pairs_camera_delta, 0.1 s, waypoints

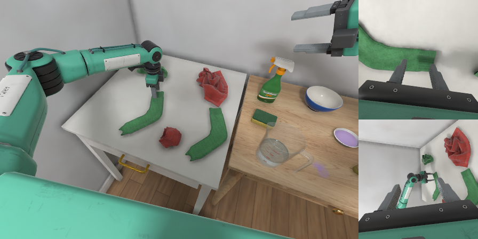R 307 -221 431, -63 -27 73, 50 58 64, 80. L -114 -137 827, -1 61 79, 13 -78 61, 50. Base. Head 12 52. Camera 1376, 0 -61 -79

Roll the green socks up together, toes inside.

R: position x=+2 y=+2 z=-1 rotation rx=+6.6 ry=+4.4 rz=-7.9 | L: position x=+0 y=+11 z=+14 rotation rx=+0.3 ry=-2.1 rz=-2.6 | base forward=+0 left=+0 turn_left=+0.0 | head pan=+0.0 tilt=-0.6
